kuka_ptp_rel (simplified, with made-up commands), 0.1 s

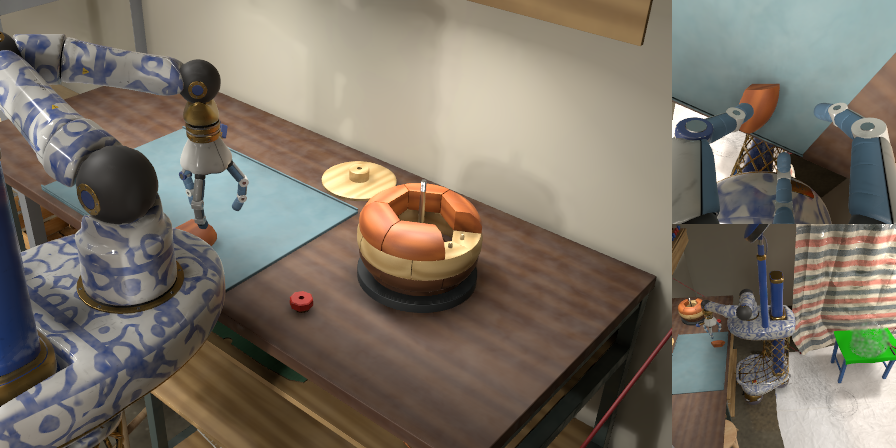R joints -95 74 -91 139 79 77 46, 341 135 101, 1 -1 -100, 2 -100 1, 78, tips 0 -47 147, 40 23 147, -40 23 146. Torso joints 578. Base. Camera -484 -912 918, 63 56 -54, 67 -74 1

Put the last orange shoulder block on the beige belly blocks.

PTP_REL {A1 -1.77, A2 0.64, A3 0.78, A4 0.69, A5 1.16, A6 -0.13, A7 1.06}
GRIP(78.4)
